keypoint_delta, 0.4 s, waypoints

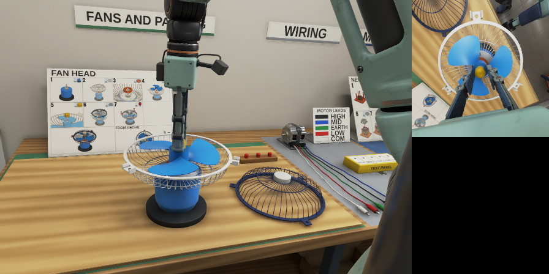R -42 247 623, 0 100 0, -4 0 -100, 37. Base. Camera 447, 3 36 93, 100 -7 0

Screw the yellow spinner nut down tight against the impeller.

R501500500455500482542500518 B500500500
